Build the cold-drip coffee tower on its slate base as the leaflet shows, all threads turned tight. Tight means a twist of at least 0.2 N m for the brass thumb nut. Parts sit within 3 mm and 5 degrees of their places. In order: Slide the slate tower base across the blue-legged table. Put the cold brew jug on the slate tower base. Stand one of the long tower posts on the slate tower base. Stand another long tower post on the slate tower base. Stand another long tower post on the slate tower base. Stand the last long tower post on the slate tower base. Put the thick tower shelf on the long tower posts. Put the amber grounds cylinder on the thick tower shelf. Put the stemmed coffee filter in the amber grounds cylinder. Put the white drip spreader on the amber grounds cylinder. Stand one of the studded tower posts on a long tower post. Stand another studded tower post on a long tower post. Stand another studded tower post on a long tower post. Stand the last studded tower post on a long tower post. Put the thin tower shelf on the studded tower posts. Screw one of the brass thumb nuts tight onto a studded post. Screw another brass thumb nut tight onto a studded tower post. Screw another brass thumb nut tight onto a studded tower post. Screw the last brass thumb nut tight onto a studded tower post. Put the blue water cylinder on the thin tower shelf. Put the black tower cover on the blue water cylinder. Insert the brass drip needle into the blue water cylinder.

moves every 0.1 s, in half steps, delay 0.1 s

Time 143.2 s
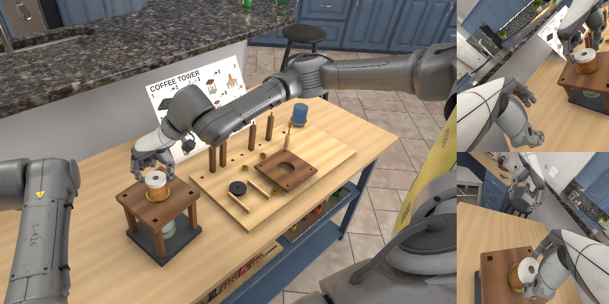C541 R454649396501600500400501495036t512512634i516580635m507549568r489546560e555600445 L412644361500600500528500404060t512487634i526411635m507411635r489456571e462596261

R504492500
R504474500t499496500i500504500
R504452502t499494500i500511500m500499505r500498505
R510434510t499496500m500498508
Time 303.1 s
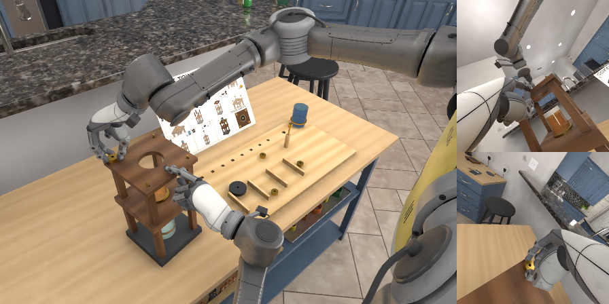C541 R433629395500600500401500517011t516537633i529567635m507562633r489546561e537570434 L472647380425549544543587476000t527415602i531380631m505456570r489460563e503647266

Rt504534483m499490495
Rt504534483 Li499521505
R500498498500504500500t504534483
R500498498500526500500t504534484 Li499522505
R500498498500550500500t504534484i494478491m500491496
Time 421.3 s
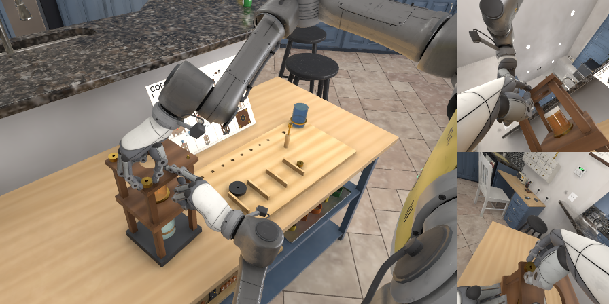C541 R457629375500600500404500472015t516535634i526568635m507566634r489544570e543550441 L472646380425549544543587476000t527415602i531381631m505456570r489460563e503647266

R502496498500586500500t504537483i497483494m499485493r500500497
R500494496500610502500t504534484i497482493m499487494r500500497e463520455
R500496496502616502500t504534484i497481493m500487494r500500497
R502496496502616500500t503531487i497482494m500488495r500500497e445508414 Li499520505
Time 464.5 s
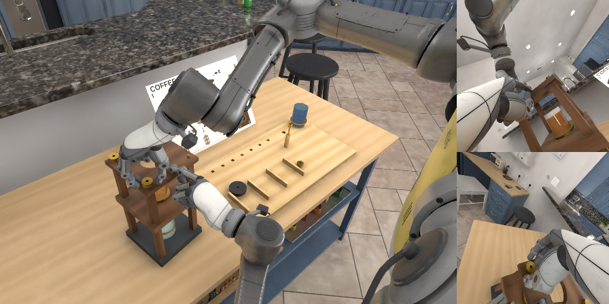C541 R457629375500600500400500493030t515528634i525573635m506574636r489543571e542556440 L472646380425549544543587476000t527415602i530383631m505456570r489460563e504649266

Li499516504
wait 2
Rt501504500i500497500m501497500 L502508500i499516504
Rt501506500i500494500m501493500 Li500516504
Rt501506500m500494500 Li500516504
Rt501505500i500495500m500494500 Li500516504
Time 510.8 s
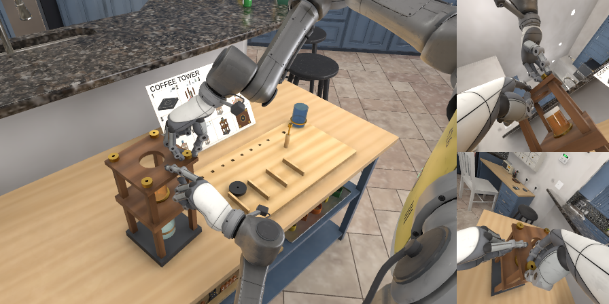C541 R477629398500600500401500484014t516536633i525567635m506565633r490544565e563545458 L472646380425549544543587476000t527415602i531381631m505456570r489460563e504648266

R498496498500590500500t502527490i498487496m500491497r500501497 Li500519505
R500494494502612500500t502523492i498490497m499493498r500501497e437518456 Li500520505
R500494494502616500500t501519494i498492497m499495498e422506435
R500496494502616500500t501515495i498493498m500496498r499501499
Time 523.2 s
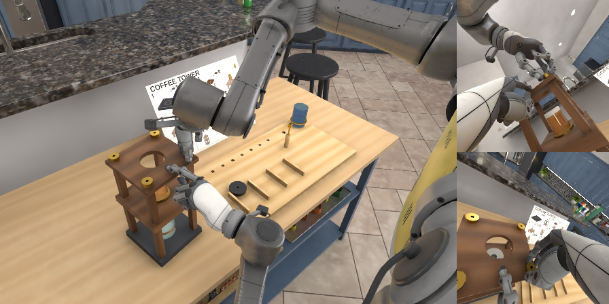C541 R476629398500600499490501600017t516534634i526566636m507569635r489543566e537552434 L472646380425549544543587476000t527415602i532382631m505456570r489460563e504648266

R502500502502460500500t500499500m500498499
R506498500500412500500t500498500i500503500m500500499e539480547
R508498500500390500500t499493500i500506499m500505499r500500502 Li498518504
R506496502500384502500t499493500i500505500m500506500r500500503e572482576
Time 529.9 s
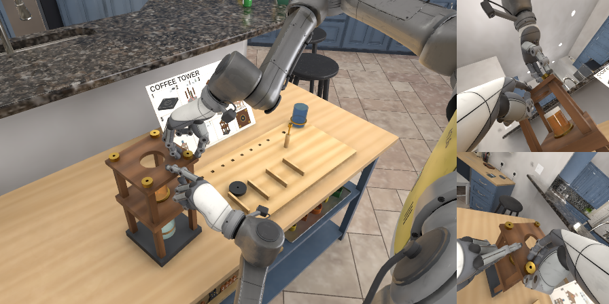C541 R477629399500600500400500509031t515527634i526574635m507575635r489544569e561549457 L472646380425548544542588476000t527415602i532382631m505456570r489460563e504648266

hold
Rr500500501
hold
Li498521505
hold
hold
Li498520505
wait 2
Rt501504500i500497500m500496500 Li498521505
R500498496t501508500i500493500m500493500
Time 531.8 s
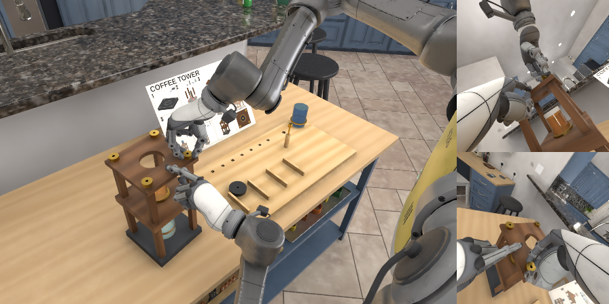C541 R477629398500600499400500510012t516536634i527565635m505563633r489544568e561549457 L472646380425549544542587476000t527415602i531381631m505456570r489460563e504648266

Rt505542478m501484491r500500497
Rt504540479i496479490m502487493r500500497
Rt504538481i497479491m502488494r500501497
Rt503535484i496481492m501488494r500501497 Li499519505
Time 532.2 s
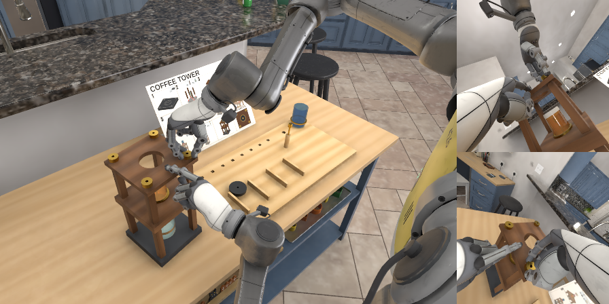C541 R477629399500600500400500510011t516536633i528565635m505563633r489544564e561549457 L472646380425549544542587476000t527415602i530381631m505456570r489460563e504648266

R500498496500514500500t503533485i494483493m501489495
R500498496500536500500t502531486i495483493m500489495r500501498 Li500519504
R498498496502552500500t502529487i496483493m500490495
R498498496502558498500t502529488i497484494r500501499e459502469
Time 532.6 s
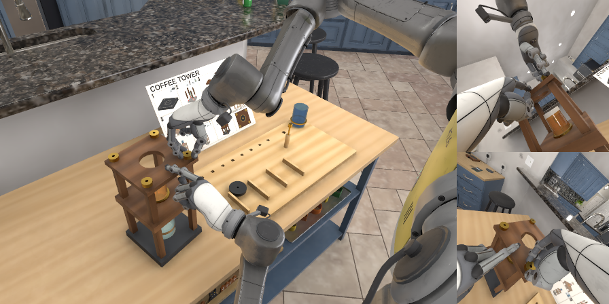C541 R477629398500600500405500532013t516535634i527565635m507564634r489545561e557550455 L472646380425549544542587476000t527415602i531381631m505456570r489460563e504648266

R498498496500548500500t502529488r499501499 Li499520505
Rt502531487i496485494m499487495
R500498500502508500500t502532486m499486494
Rt502533486
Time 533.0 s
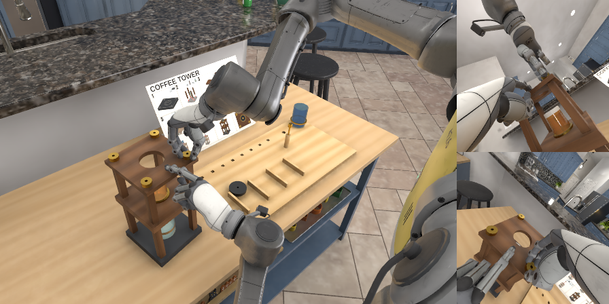C541 R477629398500600500414500550013t516535634i527564635m506565634r488546560e553551452 L472646380425549544542587476000t527415602i531381631m505456570r489460563e504648266

Rt502533485i496485494
Rt501523492i497490496m500490496
Rt500505498i499498499m500498499 L500504500
Rt500499500i500501500m500501500 L502498500
R500496500 L502494500
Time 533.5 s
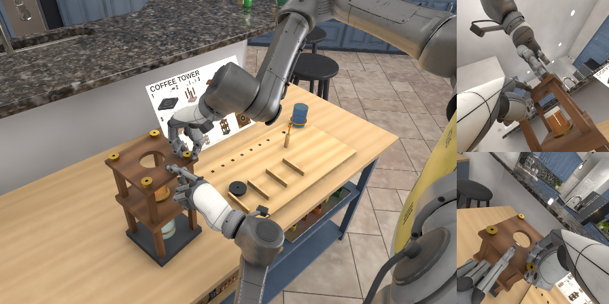C541 R477629398500600500414500551015t516533634i527565635m507566635r488546560e553550451 L472646380425549544543587476000t527415602i531382631m505456570r489460563e504648266

Rt500501500i500501500m500501500 L500494500i499518504
Rt500501500m500501500 L502494498i499516503
Rt500499499i500504500m500504500 L502492498
Rt499495499i500508500m500508500r500498504 L502490498
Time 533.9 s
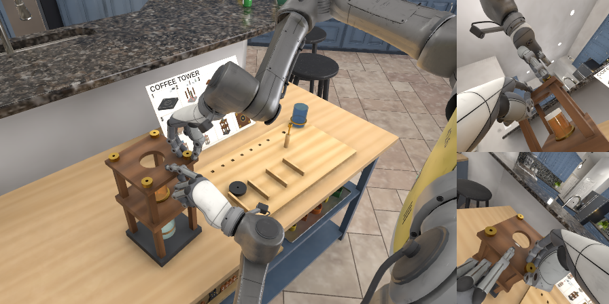C541 R476629398500600500414500551019t515531634i527566635m507567635r488546560e553550451 L472644380425549544543587475000t527415602i531389633m505456570r489460563e504648266

Rt499492499i499509500m500509500r500499506 L502490500i499509502
Rt499494500r500500507 L502490500
Rt500498501i499503501m500502501r501499506 L504490500i498505502
Rr501499505
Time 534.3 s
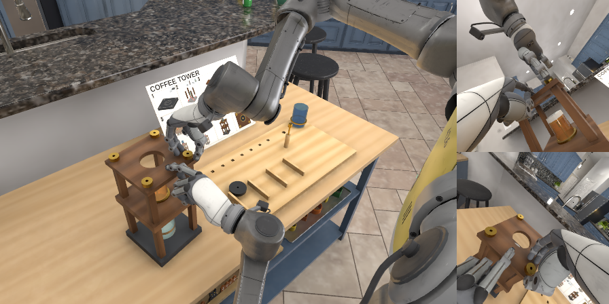C541 R476629398500600500414500551036t514524634i526576635m507576635r489545567e553550451 L472642380425550544543587475000t527415602i531396635m505456570r489460563e504648266

R502494500 L502496498i499501500
R502478500 Li500498499
R504466500r500499501 Li500496499
R504466498m500501500e504472498 Li501489497
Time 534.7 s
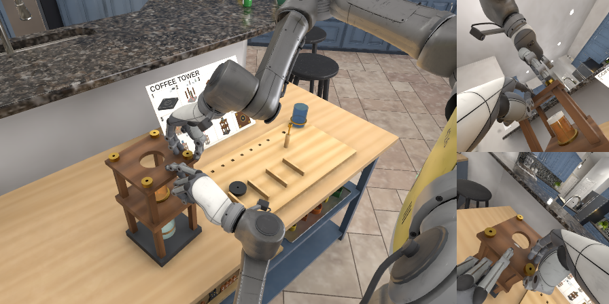C541 R476626398500600500414500551035t514524634i526576636m507576635r489544571e553548451 L472642380425550544543587475000t527415602i529396635m505456570r489460563e504648266

R502472498 Li501488497
R502484500 Li501490497
Li501495498
hold
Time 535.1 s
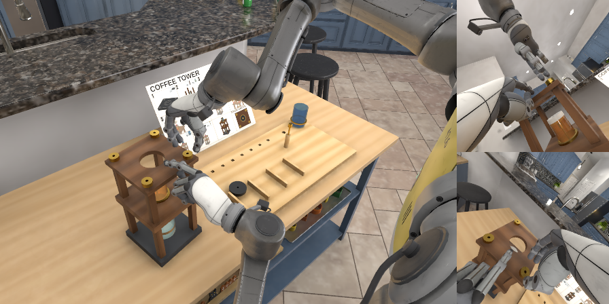C541 R477621398500600500414500551036t514524634i526576636m507577636r489543571e554544451 L472642380425550544543587475000t527415602i531383632m505456570r489460563e504648266

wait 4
R504498498
hold
hold
hold
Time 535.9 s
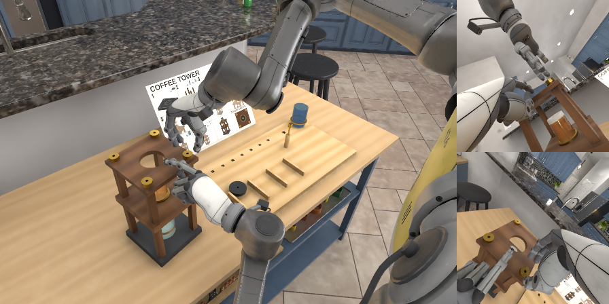C541 R477621398500600500414500551036t514524634i526576636m507577636r489543571e554544451 L472642380425550544543587475000t527415602i531382631m505456570r489460563e504648266

Rt500498500i500503500m500498499
Rt498490501i498513502m499486490
Rt496478501i496525501m499474472
Rt496471499i492529498m500477459
Rt496476498i493521497m501486463
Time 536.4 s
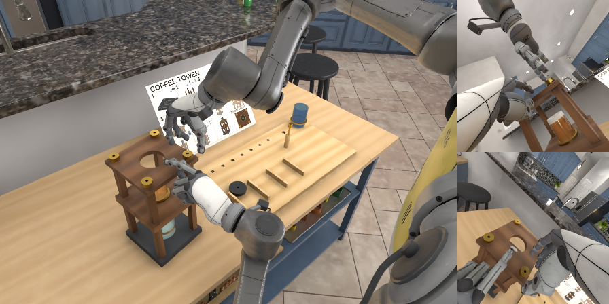C541 R477621398500600500414500551057t511503636i521602637m506551606r489543571e554544451 L472642380425550544543587475000t527415602i531382631m505456570r489460563e504648266

Rm501495478
Ri498503499
Rm500500494
R502498500
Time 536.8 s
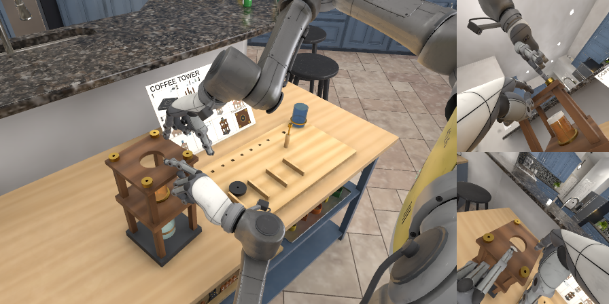C541 R477621398500600500414500551073t509490633i516612634m507546583r489543571e554544451 L472642380425550544543587475000t527415602i531382631m505456570r489460563e504648266

R502482500 L502490500
R504458500 L502480500
R510434506 L504472498
R517422519t501503501i500496501 L504470496e490494504
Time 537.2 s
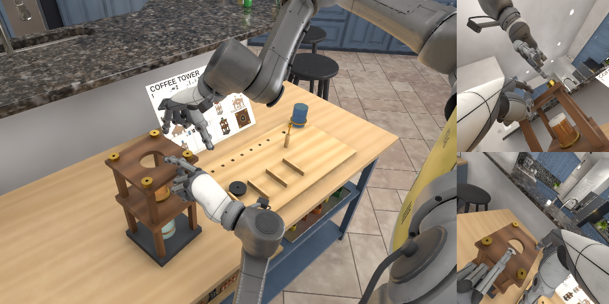C541 R477614399500600500414500551073t509490633i516612634m506547581r489543571e556540452 L472639380425550544543587475000t527415602i531382631m505456570r489460563e503648267

R531438539500504500500t501506501i500492501 L504472492e488492500
R546470560500510500500t502509501i500489501 L505474484
R556502576500514500500t502510500i500490500e565498542 L507478468
R561522584500516498500t502509500i500495500e569508544 L510480452
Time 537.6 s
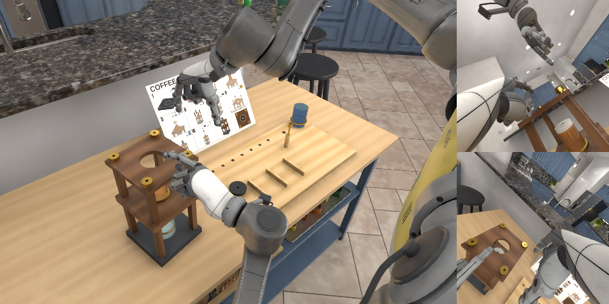C541 R485607410499600500417499556057t510500634i516600636m506547581r489543571e568534459 L472633376425550544543586475000t527415602i531382631m505456570r489460563e502646264

R563532584500514498500t501502500i500497500e573518544 L512480438
R565536584500514498500t500500499e577524542 L512480434
R565536584500514500500t500508500i500490500m500500498r500501499e579526539 L512480432
R563536586500514500500t500501500i500499500m501500500r500501500e581522535 L512480434
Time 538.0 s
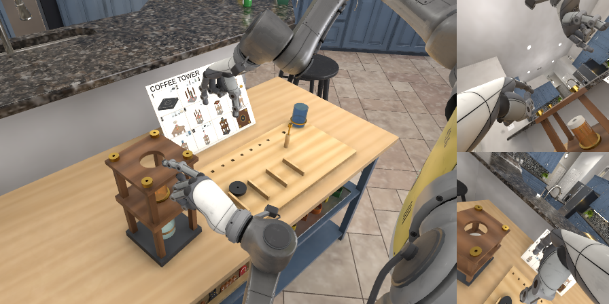C541 R500615431500600500424500566046t511507634i516592636m506547580r489544571e585539468 L475629361425550544543586475000t527415602i531382631m505456570r489460563e503643251

R563536586500514500500t500501500e581520529 L510484444
R565536586500514498500t500498500m500500501r500500501 L507488456
R563534586500514498500 L505492474
R563534586502514500500 L502496488
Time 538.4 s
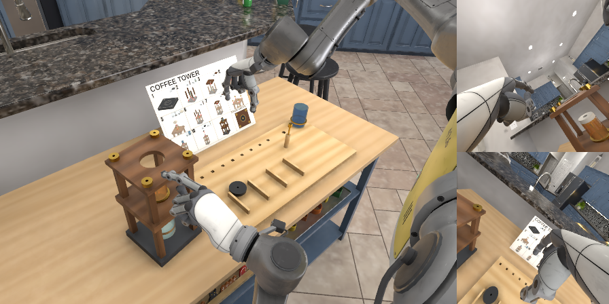C541 R512622447500600499431501572050t511506634i516596636m507547580r489544572e603543473 L476627354425550544543587475000t527415602i531382631m505456570r489460563e504640242

R563534586502514500500e578514510
R563534586500514500500e572510504
R563534584500514500500e570510502
R563534582500514500500e568510500
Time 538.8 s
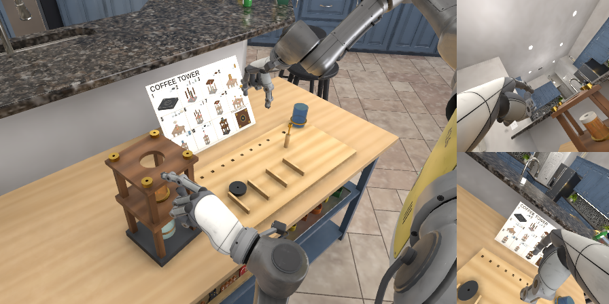C541 R525629465500600499438501579050t511505634i516596635m507547580r489544572e619546474 L476627354425550544543587475000t527415602i531382631m505456570r489460563e504640241

R563534584502514500500e562508498
R563534584502514500500e556508496
R563534584500514500500e548508494
R563534584500514500500e544508493
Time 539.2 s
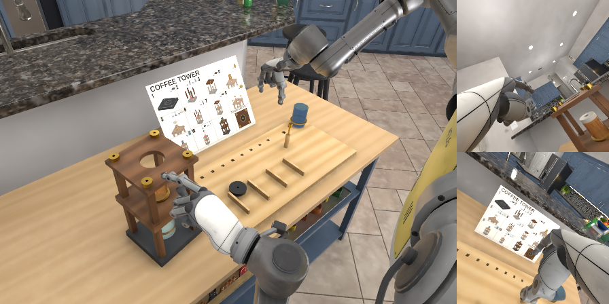C541 R538637484500600499446501584050t511505634i516596635m507547580r489544572e632547473 L476627354425550544543587475000t527415602i531382631m505456570r489460563e504640241

R563532584502514500500e540506493
R563532584502514500500e532506495
R563534584502514502500e530506495
R563534584502514502500
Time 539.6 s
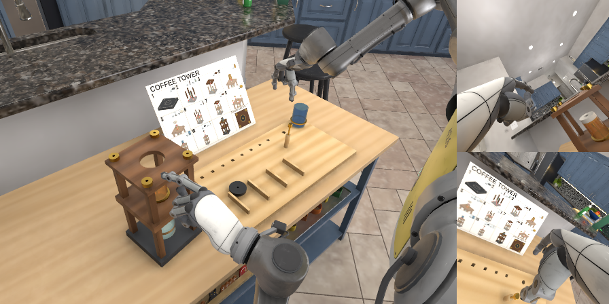C541 R552645502500600500455500589050t511505634i516596635m507547580r489544572e640548472 L476627354425550544543587475000t527415602i531382631m505456570r489460563e504640241

R563534584500514500500
R561532584500514500500
R561532582502514500500
R563534582502516500500
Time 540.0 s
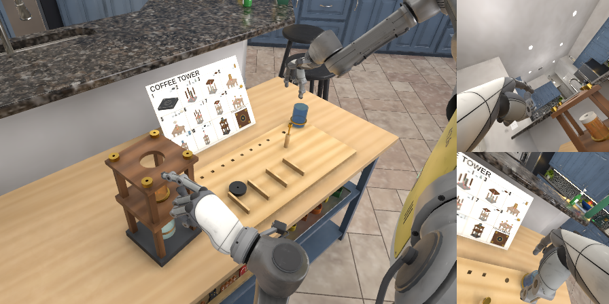C541 R565652520500600499464501593050t511505634i516596635m507547580r489544572e643551471 L476627354425550544543587475000t527415602i531382631m505456570r489460563e504640241

R558544576502516500500
R550560566502512500500e480534509
R537570547
R521572527502502500500
